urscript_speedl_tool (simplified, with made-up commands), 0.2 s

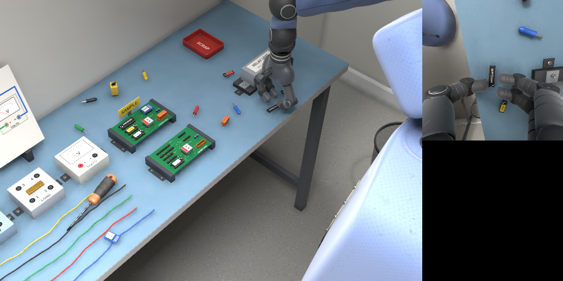R 211 1343 1402, 1 100 1, -61 0 79, 17, tips 0 -21 159, 15 19 160, -15 19 160. Base. Camera 1373, 1 74 68, 100 -1 0

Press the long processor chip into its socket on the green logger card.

speedl(in_tool([0.018, 0.001, 0.074, 0.00, 0.00, 0.00]), a=5)
rq_move(226)
set_thumb([0.000, 0.000, 0.000])
set_index([0.000, 0.000, 0.000])
set_middle([0.000, 0.000, 0.000])
set_base([0.000, 0.000, 0.00])
